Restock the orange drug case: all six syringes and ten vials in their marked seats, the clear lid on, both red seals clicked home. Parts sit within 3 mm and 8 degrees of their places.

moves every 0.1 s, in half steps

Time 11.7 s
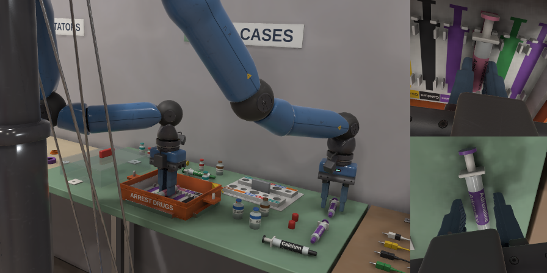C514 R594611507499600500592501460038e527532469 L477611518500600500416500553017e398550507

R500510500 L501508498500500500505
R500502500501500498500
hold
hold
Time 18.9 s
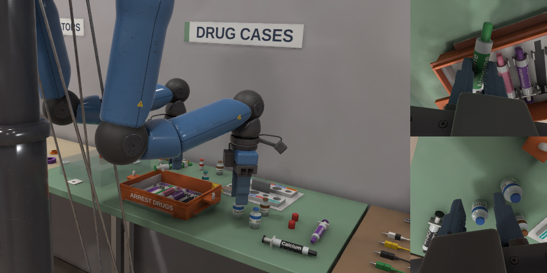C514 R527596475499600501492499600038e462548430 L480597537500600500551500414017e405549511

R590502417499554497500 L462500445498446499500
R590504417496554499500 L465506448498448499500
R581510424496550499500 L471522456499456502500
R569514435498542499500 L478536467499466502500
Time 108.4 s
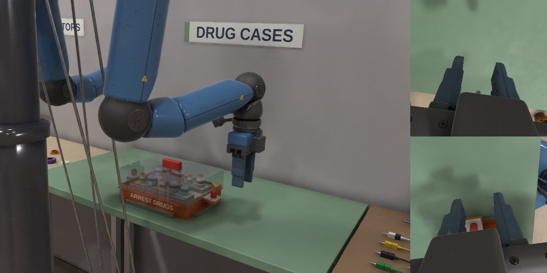C514 R526585479500600500447500415038e464537430 L438585589500600500447500415038e400538519

hold
R500500500
hold
hold
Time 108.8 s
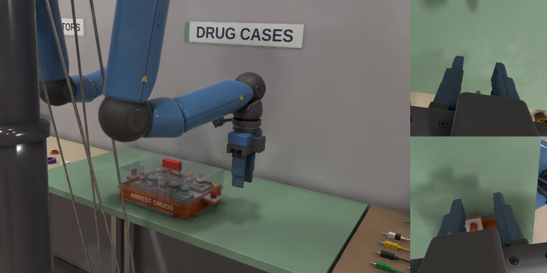C514 R526586479500600500447500415038e464537430 L438585589500600500447500415038e400538519

done
